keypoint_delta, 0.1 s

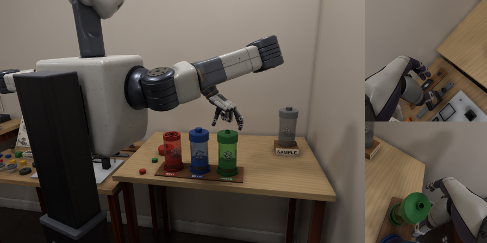R 170 344 1011, 0 100 0, 88 0 -48, 96, tips 15 -13 123, 23 105 125, 7 106 125, -10 40 66, -21 39 59. L -406 298 1325, 0 100 1, -49 1 -87, 32, tips 15 -24 124, 24 -70 125, 6 -70 125, -10 -40 66, -22 -39 60. Base. Camera 1391, -1 30 95, 100 5 0

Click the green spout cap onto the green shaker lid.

R496499501500500500501500502t500503501i501498500m500496501r500500500l500500500 L500500500502500504497500496t500500500i500500500m500499500r500500500l500500500 B500500500
